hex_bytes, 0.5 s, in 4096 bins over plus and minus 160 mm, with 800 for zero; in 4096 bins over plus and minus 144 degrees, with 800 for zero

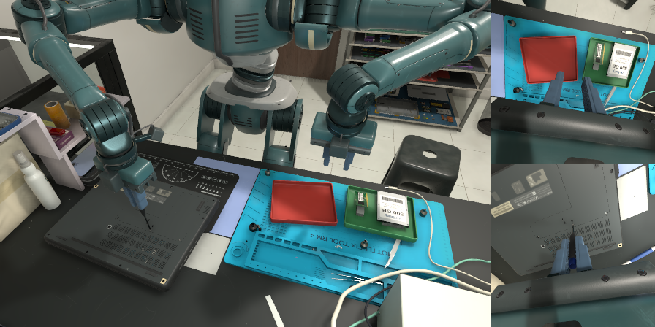R -245 496 437, 1 100 1, 88 -1 -48, 10. L 181 447 494, 10 96 25, 93 0 -36, 31. Base. Camera 625, -2 67 74, 100 3 0

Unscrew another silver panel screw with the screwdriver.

7FE7FC7E07FE801582FFF800800800800800800B8F800800800
